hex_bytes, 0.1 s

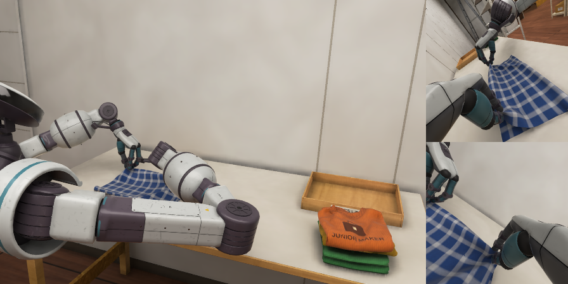R -121 614 1468, 13 92 36, 30 -38 88, 0, tips 20 47 154, 30 66 155, 6 63 156. L -358 618 1614, 1 100 0, -91 0 41, 0, tips 21 -44 154, 30 -63 155, 5 -65 155. Base. Camera 1487, 1 30 96, 100 -3 0

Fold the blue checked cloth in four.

800800800800800800FFF8008008008008008008008008008008007FA800800800FF08008008008017F4806800800800800800800
